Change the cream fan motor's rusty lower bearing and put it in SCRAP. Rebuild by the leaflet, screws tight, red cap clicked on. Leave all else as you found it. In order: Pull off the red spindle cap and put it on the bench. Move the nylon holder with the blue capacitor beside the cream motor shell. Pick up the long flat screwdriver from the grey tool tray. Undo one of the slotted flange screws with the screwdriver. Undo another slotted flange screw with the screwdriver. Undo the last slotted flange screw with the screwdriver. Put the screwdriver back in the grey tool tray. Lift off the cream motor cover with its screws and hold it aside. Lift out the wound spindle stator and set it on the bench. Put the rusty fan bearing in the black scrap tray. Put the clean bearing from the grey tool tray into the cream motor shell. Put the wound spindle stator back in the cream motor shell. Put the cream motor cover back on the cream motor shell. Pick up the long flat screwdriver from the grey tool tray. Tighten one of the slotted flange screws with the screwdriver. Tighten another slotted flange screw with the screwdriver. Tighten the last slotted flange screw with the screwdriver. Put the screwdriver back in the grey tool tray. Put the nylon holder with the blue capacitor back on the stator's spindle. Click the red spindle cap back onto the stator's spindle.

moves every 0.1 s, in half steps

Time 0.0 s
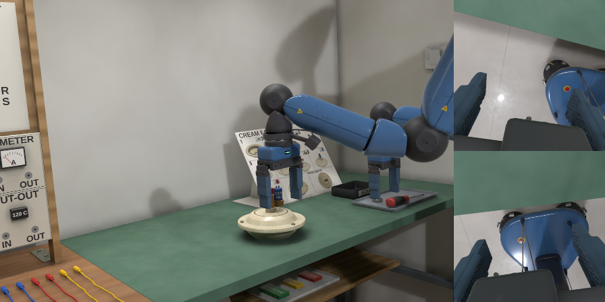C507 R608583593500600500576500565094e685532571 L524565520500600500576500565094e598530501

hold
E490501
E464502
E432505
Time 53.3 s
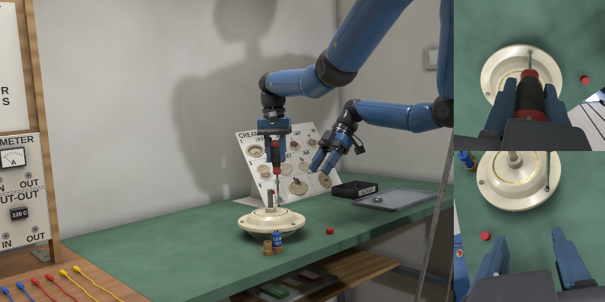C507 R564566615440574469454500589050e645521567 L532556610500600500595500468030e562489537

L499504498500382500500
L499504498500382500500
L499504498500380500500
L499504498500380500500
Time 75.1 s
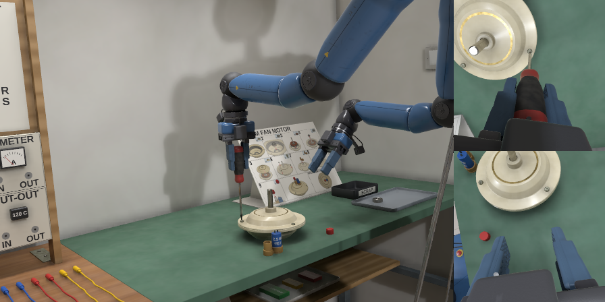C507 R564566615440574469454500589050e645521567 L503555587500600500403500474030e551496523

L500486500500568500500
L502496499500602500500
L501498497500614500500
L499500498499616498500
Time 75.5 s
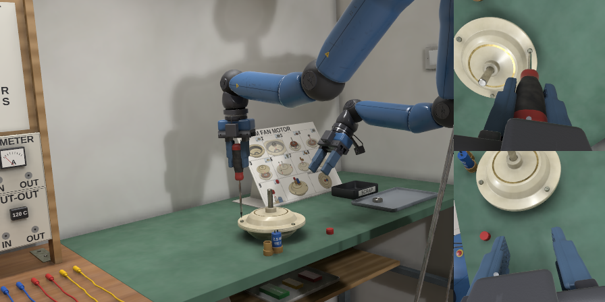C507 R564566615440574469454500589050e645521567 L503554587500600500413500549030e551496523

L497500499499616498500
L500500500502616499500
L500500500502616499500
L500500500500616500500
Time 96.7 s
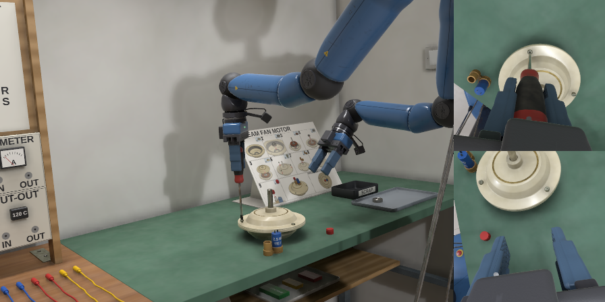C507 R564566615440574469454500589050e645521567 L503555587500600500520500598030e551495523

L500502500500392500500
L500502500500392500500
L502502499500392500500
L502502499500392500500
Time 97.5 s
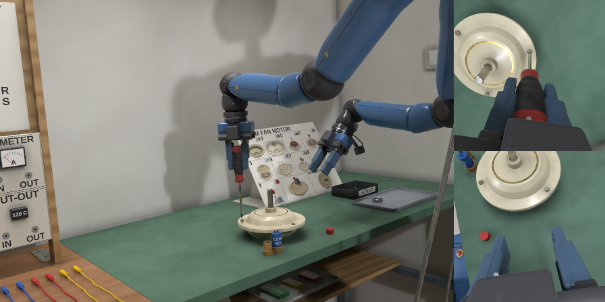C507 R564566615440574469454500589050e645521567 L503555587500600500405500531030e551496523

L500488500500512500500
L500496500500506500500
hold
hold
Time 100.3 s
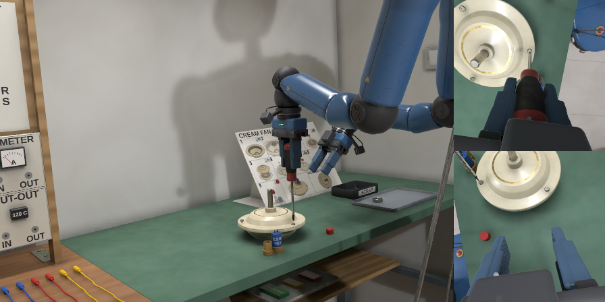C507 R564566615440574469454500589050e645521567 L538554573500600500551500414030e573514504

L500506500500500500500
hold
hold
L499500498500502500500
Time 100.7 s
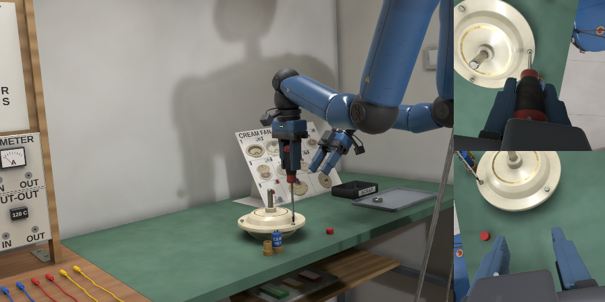C507 R564566615440574469454500589050e645521567 L538555573500600500551500414030e573514504

L499502498500504500500
L499506498
L499510498
L500508500500492500500
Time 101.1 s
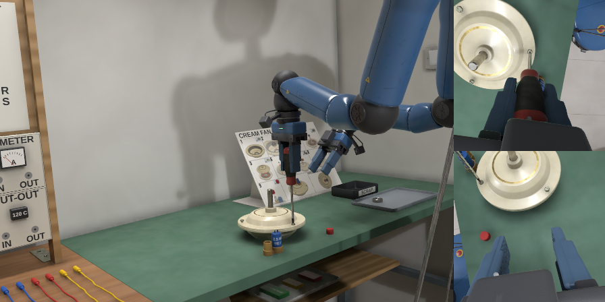C507 R564566615440574469454500589050e645521567 L538556573500600500550500413030e573514503

L500504500500486500500
L500504500500490500500
hold
hold
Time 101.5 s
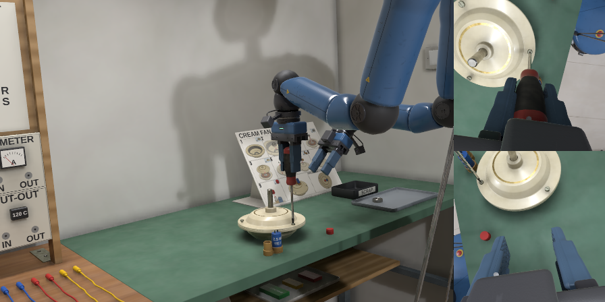C507 R564566615440574469454500589050e645521567 L538556573500600500555500417030e573514504

L500504500500454500500
L500504500500408500500
L499504498500392500500
L499504498500392500500
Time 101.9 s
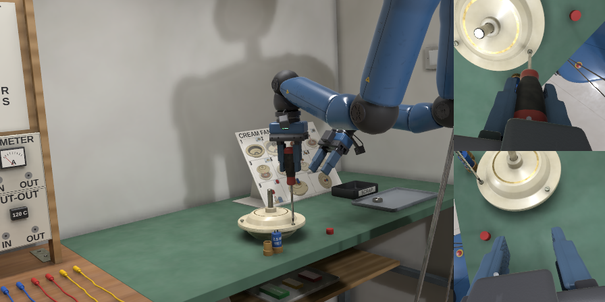C507 R564566615440574469454500589050e645521567 L537556573500600500594500466030e573514504

L499504498500392500500
L499504498500390500500
L499504498500390500500
L499504498498392501500
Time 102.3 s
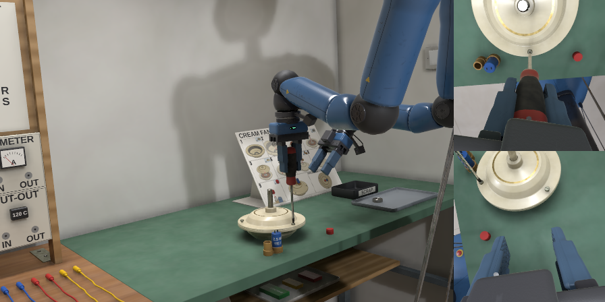C507 R564566615440574469454500589050e645521567 L537556573500600500589500546030e573514503

L499504498498392501500
L499504498498390501500
L499504498500390500500
L499504498500390500500
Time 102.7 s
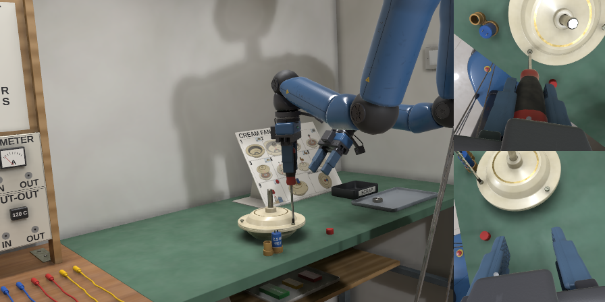C507 R564566615440574469454500589050e645521567 L537556573500600500537500593030e573514503

L499504498498392501500
L501504497498392501500
L501504497498390501500
L501504497498390501500
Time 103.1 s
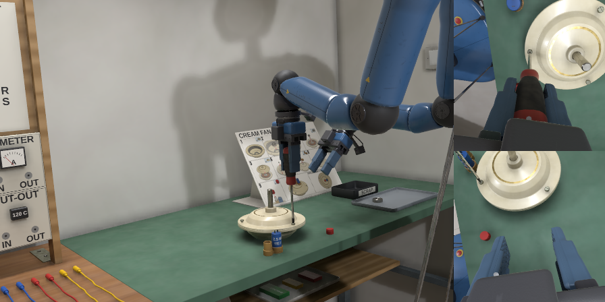C507 R564566615440574469454500589050e645521567 L537556573500600500457500590030e573514503

L501504497500392500500
L501502497500392500500
L501500497498390501500
L501498497498400501500
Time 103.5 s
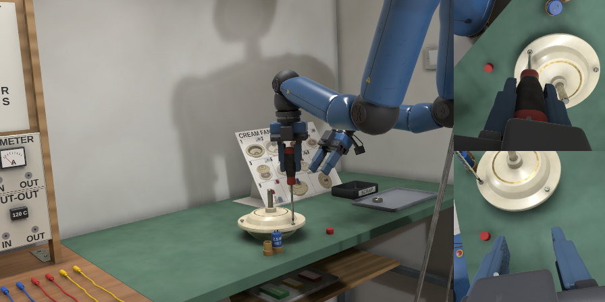C507 R564566615440574469454500589050e645521567 L538556573500600501405500530030e573515503

L499490498498454501500
L500484500500516500500
L500488500500570500500
L500496500500602500500
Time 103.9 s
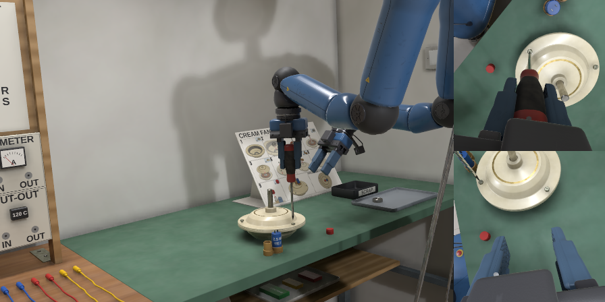C507 R564566615440574469454500589050e645521567 L538554572500600500410500543030e573514503

L500498500500614500500
L498498501500616500500
L498500501500616500500
L500500500500616500500
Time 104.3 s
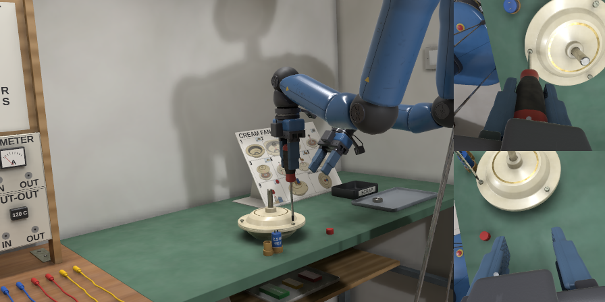C507 R564566615440574469454500589050e645521567 L537554573500600500475500597030e573514504

L500500500500616500500
L500500500500618500500
L500500500500618500500
L500500500500616500500
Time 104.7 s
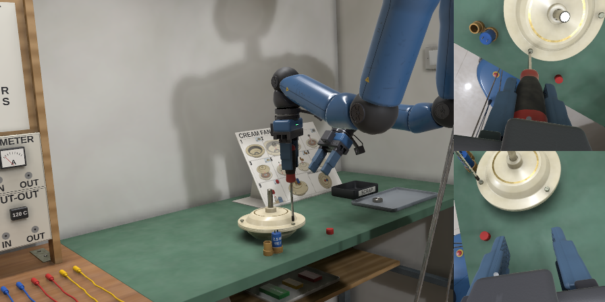C507 R564566615440574469454500589050e645521567 L537554573500600500560500580030e573514504

L500502500500616500500
L500502500500618500500
L501502502500618500500
L501500502500608500500
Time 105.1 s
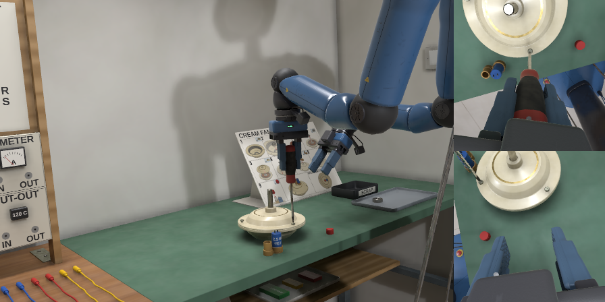C507 R564566615440574469454500589050e645521567 L537555573500600500600500505030e573514504

L500500500500568500500
hold
hold
hold
L501498502500500500500
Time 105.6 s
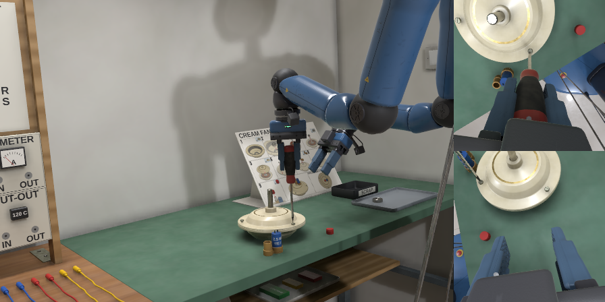C507 R564566615440574469454500589050e645521567 L537555573500600500599500485030e573514504

L501500502
L501504502500488500500
L500510500500466500500
L502508499500430500500
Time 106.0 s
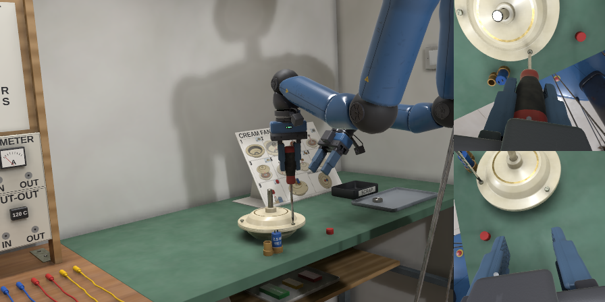C507 R564566615440574469454500589050e645521567 L537556573500600500600500496030e573514504

L501506497500398500500
L499506498500386500500
L499506498500382500500
L499506498500380500500
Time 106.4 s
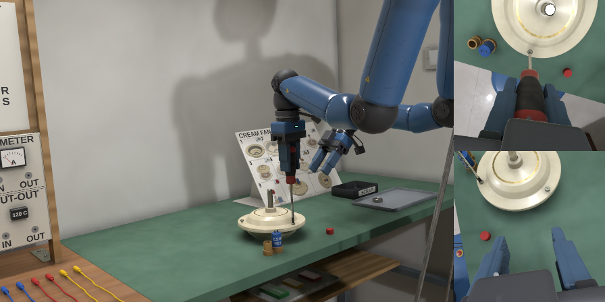C507 R564566615440574469454500589050e645521567 L537556573500600500563500578030e573514504

L499506498500380500500
L499506498500382500500
L501506497500382500500
L501506497500380500500
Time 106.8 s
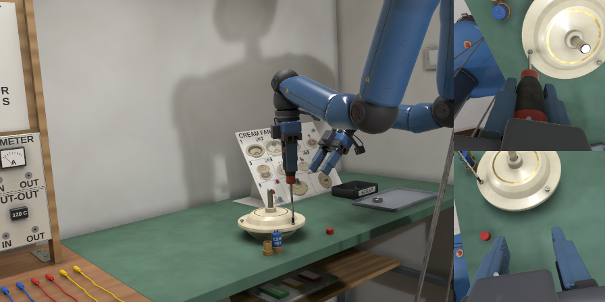C507 R564566615440574469454500589050e645521567 L537556573500600500490500599030e573514504

L501506497500380500500
L501504497500380500500
L501500497500392500500
L499494498500448500500
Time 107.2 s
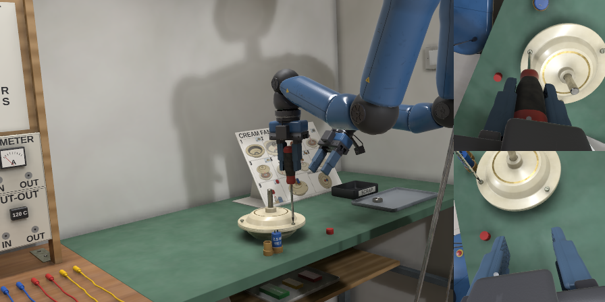C507 R564566615440574469454500589050e645521567 L537556573500600500417500556030e573514503

L500488500500514500500
L500488500500568500500
L500494500500602500500
L500498500500614500500
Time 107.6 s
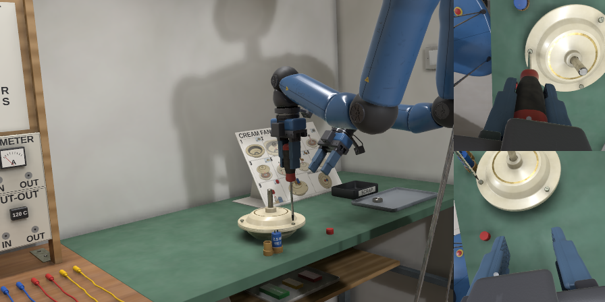C507 R564566615440574469454500589050e645521567 L537554573500600500456500590030e573514504

L500500500500616500500
L499500503500616500500
L499500503500616500500
L500500500500616500500
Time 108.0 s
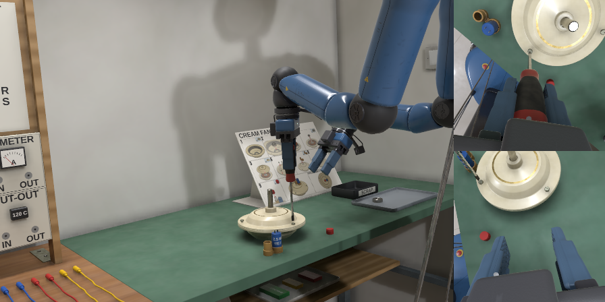C507 R564566615440574469454500589050e645521567 L537554573500600500542500591030e573514504

L502500499500616500500
L503500501500618500500
L501500502500618500500
L500500500500616500500
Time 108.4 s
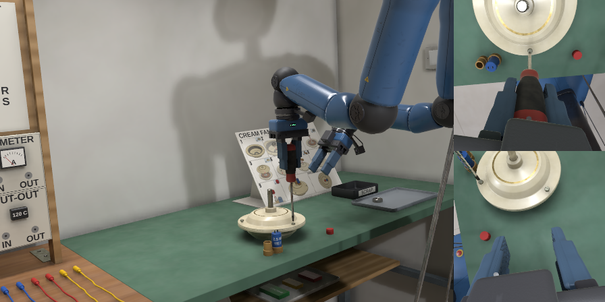C507 R564566615440574469454500589050e645521567 L537554573500600500597500525030e573514504

L500502500500616500500
L502502499500616500500
L502500499500610500500
L502500499500568500500
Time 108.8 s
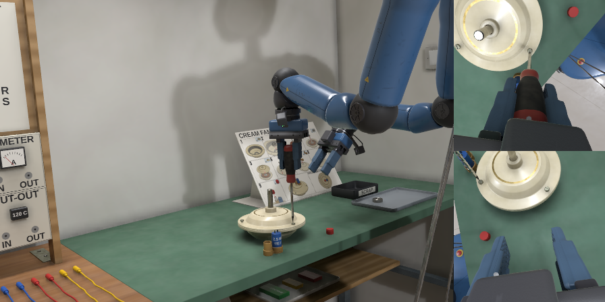C507 R564566615440574469454500589050e645521567 L537555573500600500584500446030e573514504

L500500500500524500500
hold
hold
L501500502
L502500503500498500500
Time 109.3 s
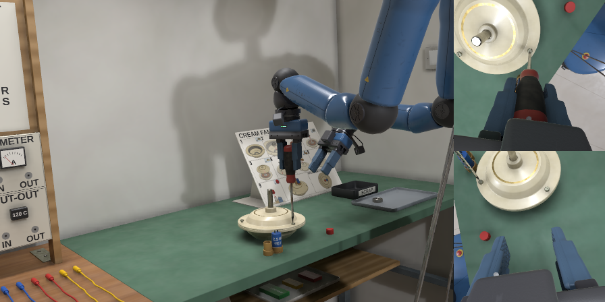C507 R564566615440574469454500589050e645521567 L537555573500600500582500443030e573514504

L501506502500486500500
L500510500500466500500
L500508500500430500500
L499508498500398500500
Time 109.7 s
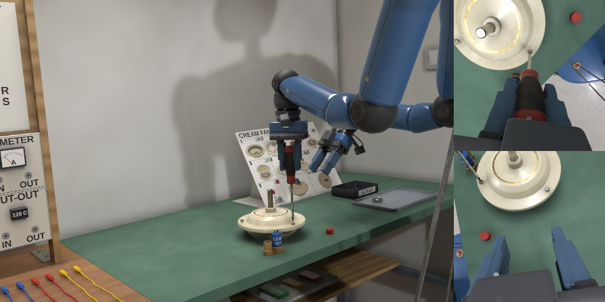C507 R564566615440574469454500589050e645521567 L538556573500600500595500468030e573514504

L499508498500386500500
L499508498500382500500
L499508498500380500500
L499508498500380500500
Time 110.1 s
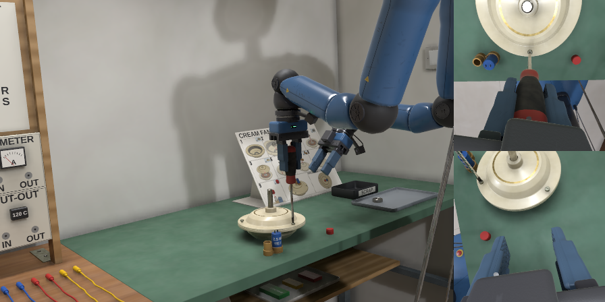C507 R564566615440574469454500589050e645521567 L537556573500600500585500553030e573514504

L499508498500382500500
L501506497500382500500
L501506497502380499500
L501506497502380499500
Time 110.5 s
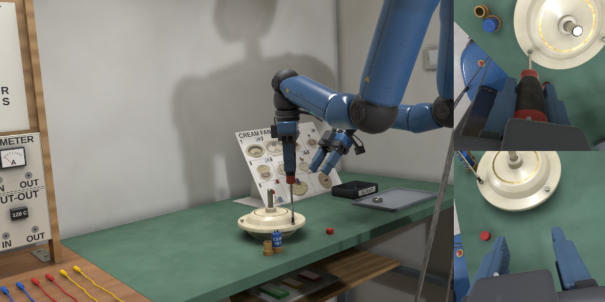C507 R564566615440574469454500589050e645521567 L537556573500600500523501597030e573514504

L502506499500382500500
L502506499500382500500
L502506499500380500500
L502506499500380500500
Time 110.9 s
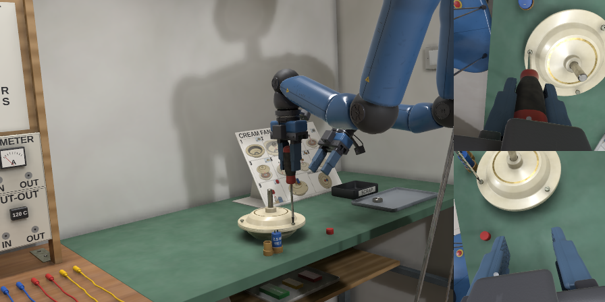C507 R564566615440574469454500589050e645521567 L537556573500600499438500579030e573514504

L502504499500380500500
L502502499502392499500
L500494500502448499500
L500488500500514500500
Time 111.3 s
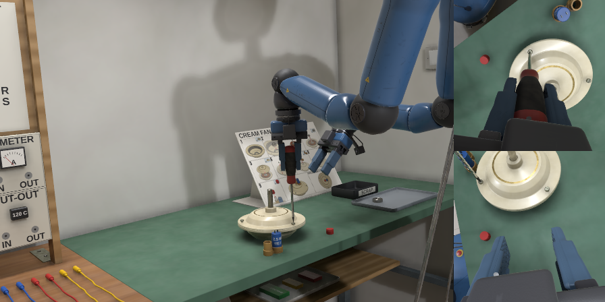C507 R564566615440574469454500589050e645521567 L538555573500600500401500511030e573514504

L500488500500568500500
L500494500500600500500
L499498498500612500500
L499500498500616500500
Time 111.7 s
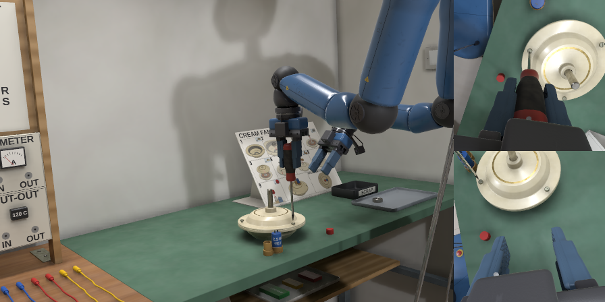C507 R564566615440574469454500589050e645521567 L537554573500600500428500570030e573514504

L500500500500618500500
L500500500500618500500
L500500500500616500500
L500500500500616500500
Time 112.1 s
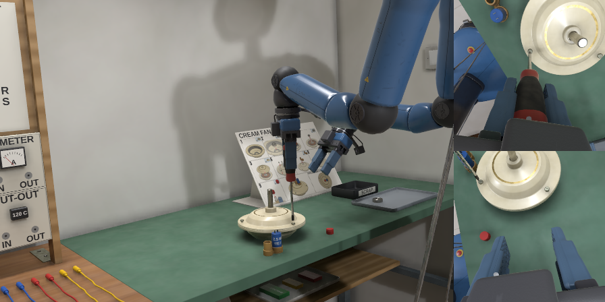C507 R564566615440574469454500589050e645521567 L537554573500600500509500600030e573514504

L501500502500618500500
L501502502500616500500
L501502502500616500500
L500502500500618500500
